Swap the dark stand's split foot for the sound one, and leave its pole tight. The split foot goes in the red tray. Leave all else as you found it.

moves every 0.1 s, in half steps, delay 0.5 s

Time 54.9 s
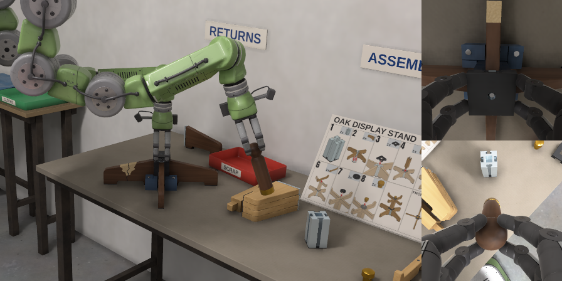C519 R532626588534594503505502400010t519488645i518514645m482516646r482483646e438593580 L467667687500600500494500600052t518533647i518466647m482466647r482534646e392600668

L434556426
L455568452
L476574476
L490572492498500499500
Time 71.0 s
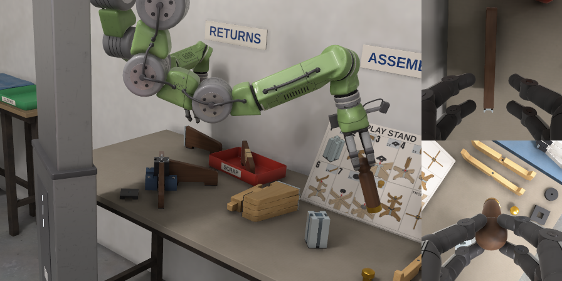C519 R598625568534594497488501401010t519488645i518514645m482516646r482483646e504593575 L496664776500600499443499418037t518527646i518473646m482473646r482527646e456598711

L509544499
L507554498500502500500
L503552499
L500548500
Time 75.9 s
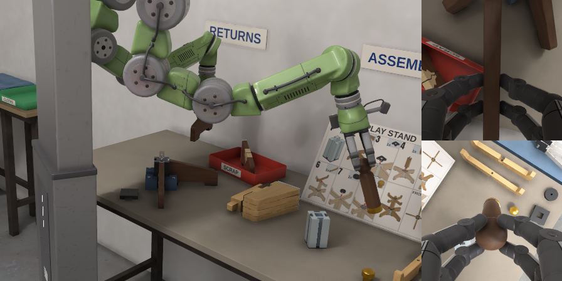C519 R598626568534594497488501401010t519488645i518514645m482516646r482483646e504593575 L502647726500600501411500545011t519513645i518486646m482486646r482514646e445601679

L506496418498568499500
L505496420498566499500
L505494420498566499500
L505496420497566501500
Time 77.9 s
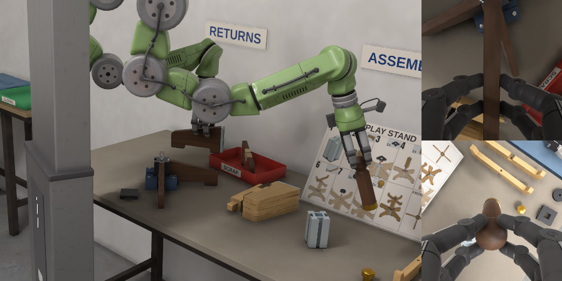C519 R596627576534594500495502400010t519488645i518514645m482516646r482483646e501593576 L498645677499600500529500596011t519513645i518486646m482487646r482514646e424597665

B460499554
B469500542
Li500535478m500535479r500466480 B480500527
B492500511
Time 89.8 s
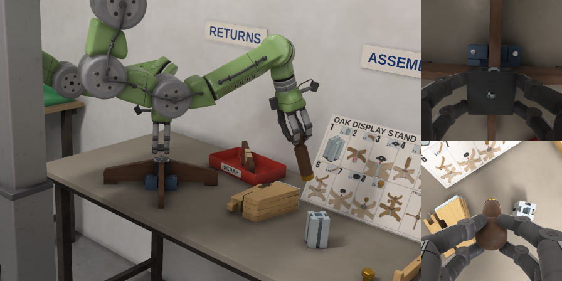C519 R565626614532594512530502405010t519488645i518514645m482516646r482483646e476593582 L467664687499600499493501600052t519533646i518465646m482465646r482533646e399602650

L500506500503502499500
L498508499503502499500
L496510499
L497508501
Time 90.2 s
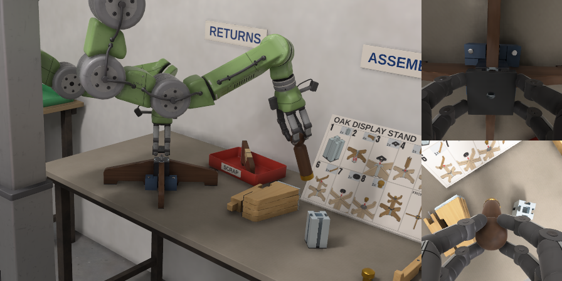C519 R565626613532594512530502405010t519488645i518514645m482516646r482483646e476593582 L467664687500600500493500600052t519533646i518465646m482465646r482533646e399602650

L497508501
L498510499
L498510499
L498510499
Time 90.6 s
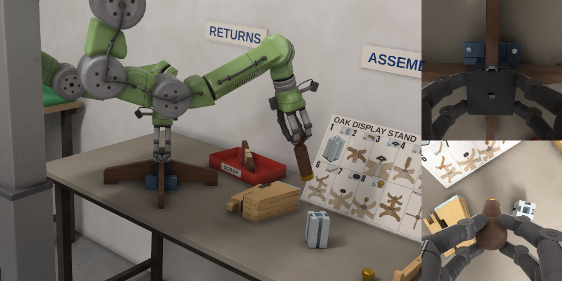C519 R565626614532594512530502405010t519488645i518514645m482516646r482483646e476593582 L467666687501600501494499600052t519533646i518465646m482465646r482533646e399603650

L496510501
L496510501
L496510499
L496508499
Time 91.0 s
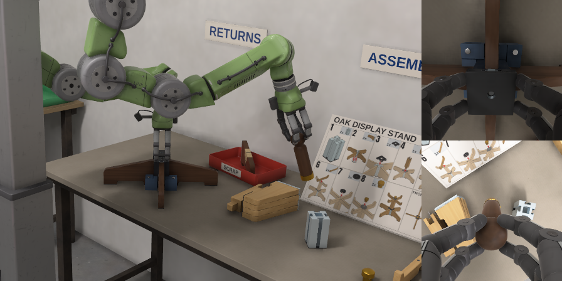C519 R565626613532594512530502405010t519488645i518514645m482516646r482483646e476593582 L467669687501600501494499600052t519533646i518465646m482465646r482533646e399604650

L498508499
hold
L496502499
hold
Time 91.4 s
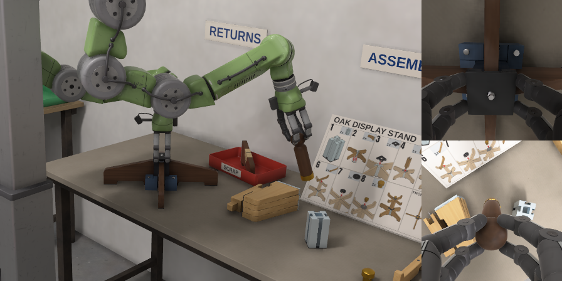C519 R565626613532594512530502405010t519488645i518514645m482516646r482483646e476593582 L467671687501600501494499600052t519533646i518465646m482465646r482533646e399604650

hold
R474498517497492501500 L496500499t500494499i500509499m500508499r500492499
R448498538493484502500 Lt500499500i500500501m500500501r500499500
R423498557491478503500 L496498501t500501500i500499500m500499500r500501500
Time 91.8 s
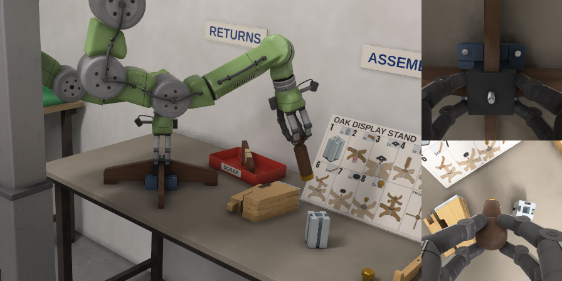C519 R565626613532594512530502405010t519488645i518514645m482516646r482483646e476593582 L468673687501600501494499600052t519533646i518465646m482466646r482533646e399605650

R404498570488472505500 L496492501t500501500i500498500m500499500r500501500
R396500573487468506500 L496470499t500502500i500498500m500498500r500502500
R396500575487468508500 L493444502t500503500i500498500m500498500r500503500
R395500577489466509500 L475422519503500499500t500508500i500493500m500493500r500508500
R392500579489466509500 L453416540507500498500i500495500m500494500r500507500
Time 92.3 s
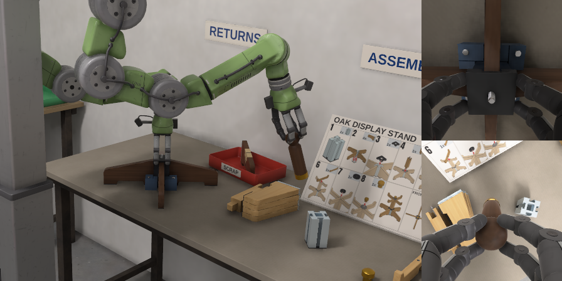C519 R560626617531594511536500407010t519488645i518514645m482516646r482483646e473593582 L468673687501600501494499600053t519534647i518465647m482465647r482534647e399605650

R393502577491466510500 L430432559509500497500m500496500
R393500577491466508500 L413450573511500497500
R395500577491466508500 L405458578514500496500
R395500577492466510500 L405460578514500496500
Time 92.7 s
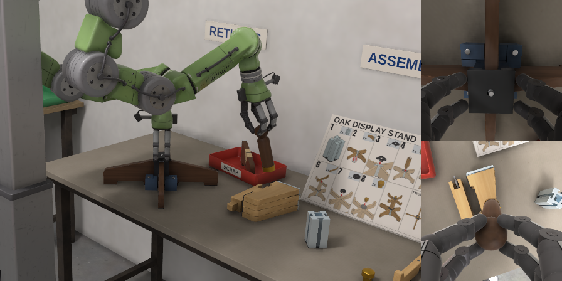C519 R539626633525597508555493417010t519488645i518514645m482516646r482483646e465592585 L467667687501600501494499600058t519536647i518462647m482463647r482536647e398603650

R395502577494466511500 L407460579515500499500
R397502576494466511500 L409460580515500499500
R397502576494466511500 L407460579514500496500
R397500576494466511500 L408460577514498496500
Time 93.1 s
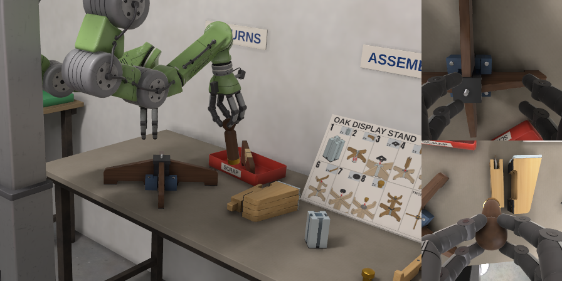C519 R516627650517598506575491435010t519488645i518514645m482516646r482483646e460590589 L454652699504600507494493600069t519543647i518458647m482457647r482543647e390601649

R398500574497466510500 L410460576516498497500
R406504568499470510500 L414462571513500498500
R436520547499480508500 L431470556511500499500
R467534523501490504500 L452478539509500499500
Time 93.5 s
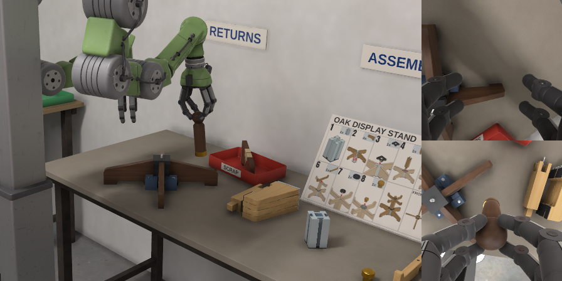C519 R491628670508600502591493459010t519488645i518514645m482516646r482483646e457585601 L432642719508598519494482598069t519543647i518458647m482457647r482543647e380600648

R490526505501496503500 L475486517
L493492502
hold
hold
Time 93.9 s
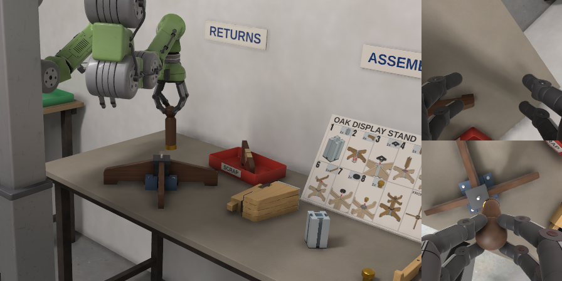C519 R470630685501600500598499482010t519488645i518514645m482516646r482483646e454583612 L413634736511595528493473596069t519543647i518458647m482457647r482543647e377599652

hold
hold
L501498498
L503498497
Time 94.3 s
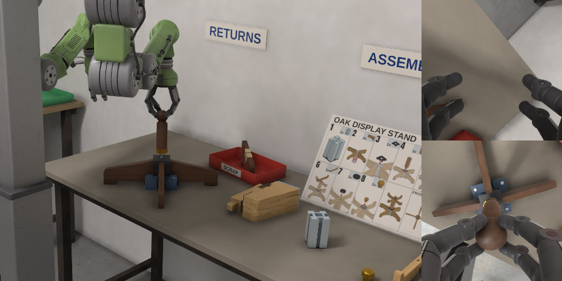C519 R467634687500600499599500485010t519488645i518514645m482516646r482483646e454585612 L408632740512595530493470595069t519543647i518458647m482457647r482543647e377599652

hold
hold
hold
hold
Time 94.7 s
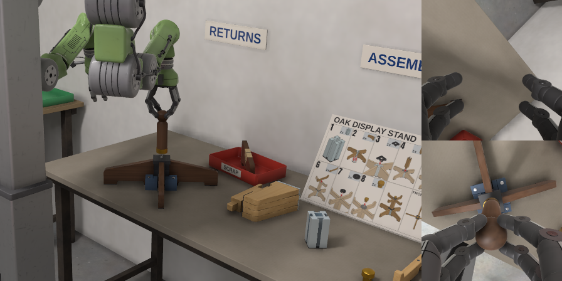C519 R467634687500600500599500485010t519488645i518514645m482516646r482483646e454585612 L408632740511595530493470595069t519543647i518458647m482457647r482543647e377599652

R499500497
R499504496
R499506496
R501508496
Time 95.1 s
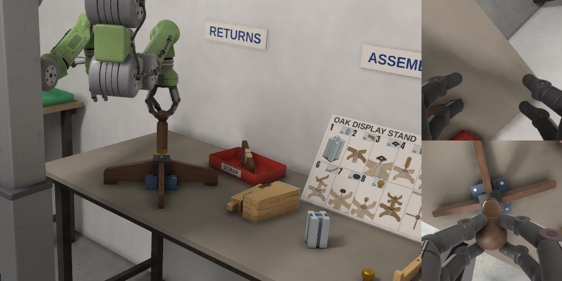C519 R467634687500600500599500485010t519488645i518514645m482516646r482483646e454585612 L409632740511595530493470595069t519543647i518458647m482457647r482543647e377599653

R501510496
R501510496
R499508496
R499506497
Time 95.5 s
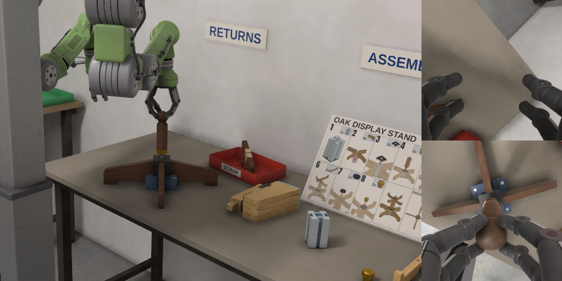C519 R467635687500600500599500485010t519488645i518514645m482516646r482483646e454586612 L409632740511595530493470595069t519543647i518458647m482457647r482543647e377599653

R499506497
hold
hold
hold
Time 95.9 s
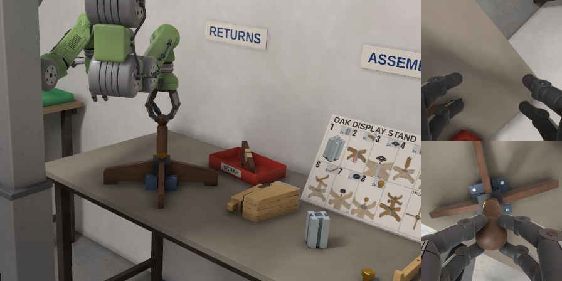C519 R467638687500600500599500485010t519488645i518514645m482516646r482483646e454587612 L409632740511595530493470595069t519543647i518458647m482457647r482543647e377599653

R501506496500544500500
R499506496500588500500
R499506497500606500500
R499506497500608500500
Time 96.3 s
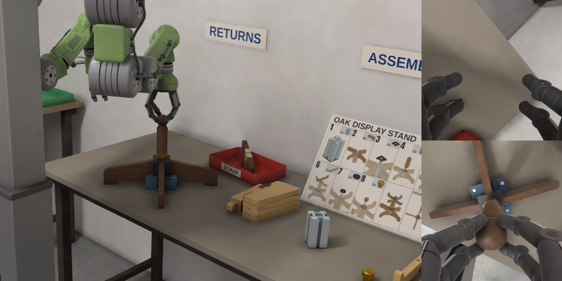C519 R467638687500600500599500485010t520488645i518514645m482516646r482483646e454587612 L409632740511595531493470595069t519543647i518458647m482457647r482543647e377599653

R499506496500608500500
R499506496500608500500
R499506497500610500500
R499506497500610500500
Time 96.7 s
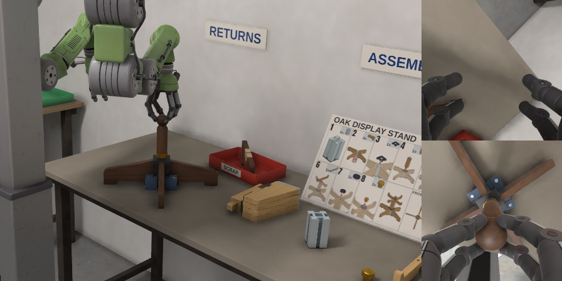C519 R467638687500600500584500446010t520488645i518514645m482516646r482483646e454589612 L409632740511595530493470595069t519543647i518458647m482457647r482543647e377599653

R499506497500608500500
R499506497500608500500
R499506497500608500500
R501506498500608500500
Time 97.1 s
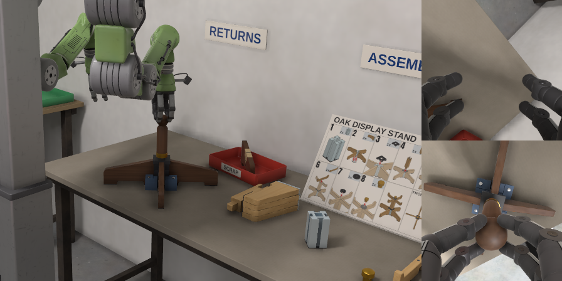C519 R467638687500600500520500402010t520488645i518514645m482516645r482483646e454592613 L409632740511595530493470595069t519543647i518458647m482457647r482543647e377599653

R501506498500608500500
R501506498500608500500 Le497484495
R501506498500608500500
R501506496500608500500
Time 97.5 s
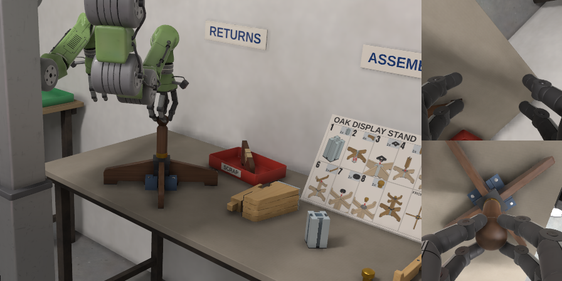C519 R467638687500600500435500424010t520488644i518514645m482516645r482483646e454596614 L409632740511595530493470595069t519543647i518458647m482457647r482543647e377599653

R501506496500610500500
R501506498500608500500
R501506496499608502500
R501506496499608502500
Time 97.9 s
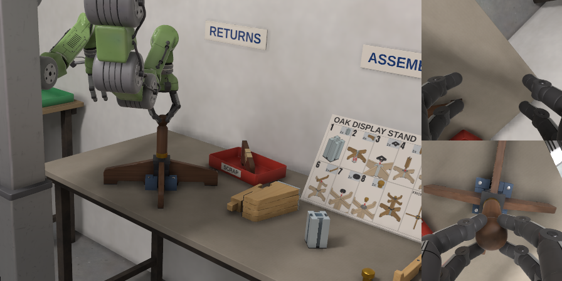C519 R467638687500600500401500484010t520488644i518514645m482516646r482484646e454599614 L408632740511595530493470595069t519543647i518458647m482457647r482543647e377598652

R501506496498608499500
R501506496498608499500
R501506496500608500500
R501506496499610502500
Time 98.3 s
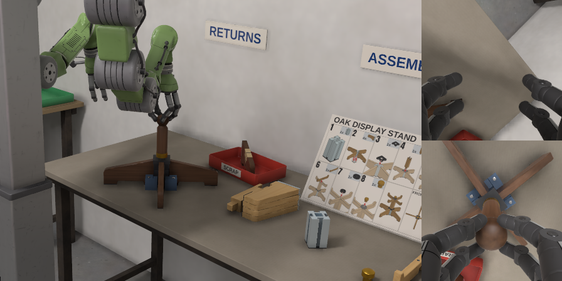C519 R467638687500600501420500560010t520488644i518514645m482516646r482483646e454601615 L408632740511595530493470595069t519543647i518458647m482457647r482543647e377597652

R501506496499610502500
R502506494500608500500
R502506494500608500500
R501506496500600500500
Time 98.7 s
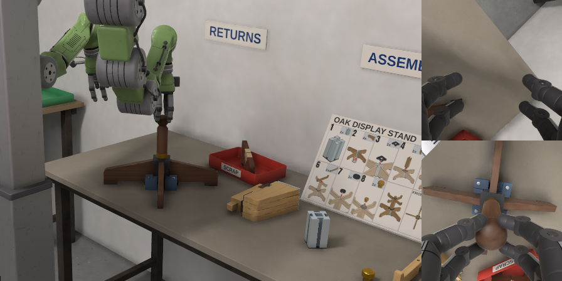C519 R467638687500600500488500599010t520488644i518514645m482516645r482483646e454603616 L408632740511595530493470595069t519543647i518458647m482457647r482543647e377597652

R501506496500564500500
hold
hold
hold
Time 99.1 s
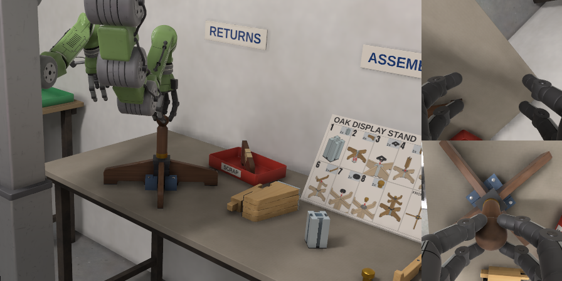C519 R467638687500600500571500571010t520488644i518514645m482516645r482483646e454604617 L408632740511595530493470595069t519543647i518458647m482457647r482543647e377597652

Rt499509496i500483492m500481492r500521491
R501504496500496500500t499501499i500493497m500492497r500510496
R501504496500494500500t499491501i500506500m500504500r500497500
R499504496500494500500t499488502i500510501m500509501r500492501
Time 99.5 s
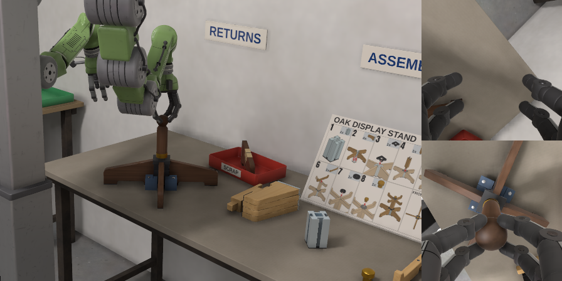C519 R467638687500600500587500549010t520488644i518514645m482516645r482483646e454604617 L408632740511595530493470595069t519543647i518458647m482457647r482543647e377597652

R499504496500494500500t499488502i500512502m500510501r500492501
R499502496502488501500i500509502m500509502r500493501
R499498496502452501500t500498501i500503501m500503501
R499498496500412500500t500501500r500499500
R499498496500392500500i500499500m500498500r500501500
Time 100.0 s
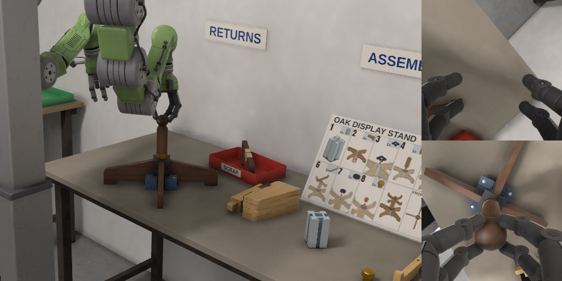C519 R467639687500600500586500551021t519480645i518518645m482519645r482480646e454604617 L409632740511595530493470595069t519543647i518458647m482457647r482543647e377597652

R501498496500390500500
R501500496500388500500
R501500498500388500500
R501498498500390500500
